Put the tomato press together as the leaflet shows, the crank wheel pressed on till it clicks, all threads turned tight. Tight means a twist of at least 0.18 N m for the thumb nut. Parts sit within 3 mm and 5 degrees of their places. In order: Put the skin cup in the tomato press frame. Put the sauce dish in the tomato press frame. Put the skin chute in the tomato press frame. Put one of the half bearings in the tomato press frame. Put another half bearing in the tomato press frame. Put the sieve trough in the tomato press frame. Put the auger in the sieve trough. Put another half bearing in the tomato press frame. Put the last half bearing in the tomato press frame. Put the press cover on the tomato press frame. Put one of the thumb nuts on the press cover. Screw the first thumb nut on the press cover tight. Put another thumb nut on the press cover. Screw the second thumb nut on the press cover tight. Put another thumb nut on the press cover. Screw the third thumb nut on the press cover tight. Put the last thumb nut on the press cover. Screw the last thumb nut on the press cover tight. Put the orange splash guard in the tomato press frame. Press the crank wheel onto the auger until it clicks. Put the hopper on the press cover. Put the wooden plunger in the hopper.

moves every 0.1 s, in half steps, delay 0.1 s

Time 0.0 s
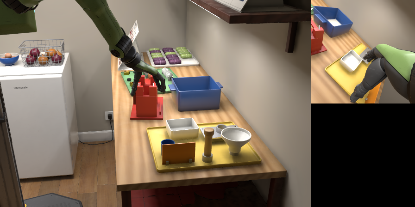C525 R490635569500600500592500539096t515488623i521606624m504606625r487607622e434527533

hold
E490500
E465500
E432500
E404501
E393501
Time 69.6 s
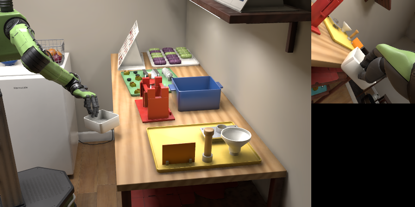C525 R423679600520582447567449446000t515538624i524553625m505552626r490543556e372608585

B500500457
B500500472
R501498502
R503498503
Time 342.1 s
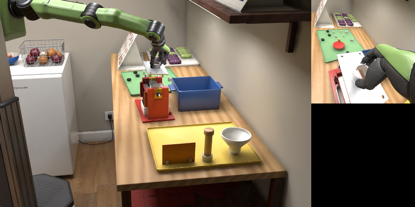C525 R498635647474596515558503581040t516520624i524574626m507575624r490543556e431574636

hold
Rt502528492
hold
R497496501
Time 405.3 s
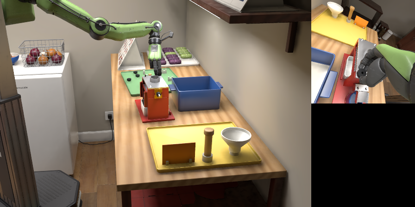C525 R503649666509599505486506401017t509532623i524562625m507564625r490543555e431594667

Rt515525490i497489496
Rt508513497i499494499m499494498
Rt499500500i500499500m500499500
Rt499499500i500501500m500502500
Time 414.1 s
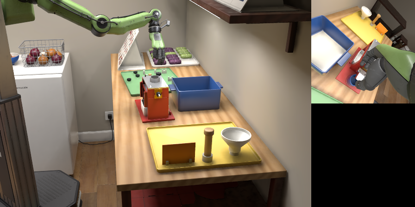C525 R502640691489598516533519408044t515517624i524576625m506576625r490540566e431592676

R491512563506464500500
R491510563506462500500
R489510565506462500500
R489510565506462500500
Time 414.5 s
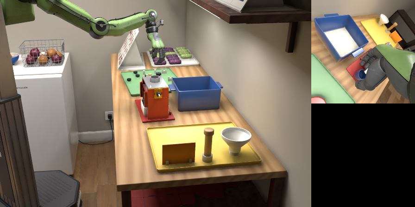C525 R499642704484597516557523421044t515517624i524576625m506576625r490540566e428596679

R487510565506464500500
R485510565506464498500
R483512565506462498500
R483514565504462498500
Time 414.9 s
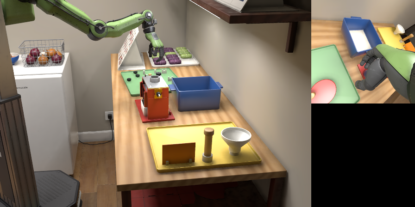C525 R496644718480597515576525440044t515517624i524576625m506576625r490540566e425600684

R483516565504462498500
R481518565504462498500
R481520565504464496500
R481520565504464496500
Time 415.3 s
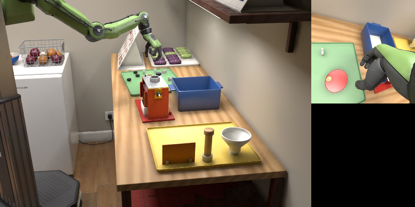C525 R493648729478597512589525461044t515517624i524576625m506576625r490540566e421603689

R479522565504464496500
R477524564504464494500
R477526566505464492500
R475526568505462492500
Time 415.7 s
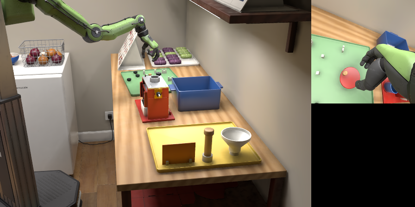C525 R488653743479597509597522487044t515517624i524576625m506576625r490540566e417605694

R473524566505464492500
R471524566505464492500
R469524566505464490500
R469522568505464490500
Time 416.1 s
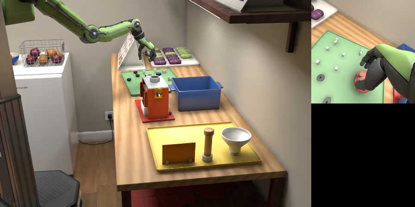C525 R482658756482598507598517514044t515517624i524576625m506576625r490540566e412608699

R467520568505466488500
R465516567507466489500
R461518567505466486500
R461522567505466486500
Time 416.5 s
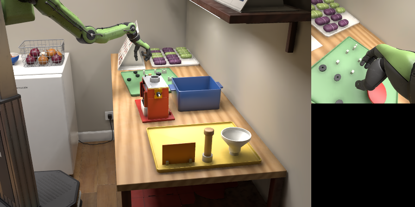C525 R475662770489599507592508539044t515517624i524576625m506576625r490540566e407609704

R461530563505468486500
R473548542505478490500
R489562517
R498546504
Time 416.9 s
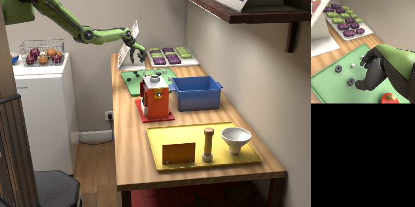C525 R470672779494600508584501553044t515517624i524576625m506576625r490540566e404609709

R500518502502500500500
hold
hold
hold
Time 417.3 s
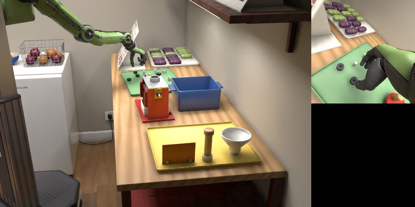C525 R470674779494599509584500554044t515517624i524576625m506576625r490540566e404608709

R500510498e500512498
R500526498e500528498
R500542498e500538500
R502542500e502540502
